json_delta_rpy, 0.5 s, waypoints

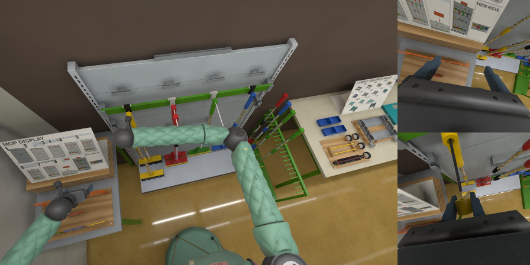R 800 201 381, 42 -2 -91, -5 -100 0, 30. L 622 504 290, 51 -2 -86, -5 -100 0, 102. Base. Camera 339 67 1355, 37 -20 -91, -28 -95 9

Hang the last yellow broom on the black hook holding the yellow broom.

{"right": {"position": {"x": 13.6, "y": -1.1, "z": 0.8}, "rotation": {"roll": -0.2, "pitch": -0.9, "yaw": 0.1}, "grip": 0.23}, "left": {"position": {"x": 0.2, "y": 0.3, "z": -0.3}, "rotation": {"roll": -0.1, "pitch": -0.1, "yaw": 0.0}}, "base": {"forward": 0.1, "left": -0.2, "turn_left": 0.0}}
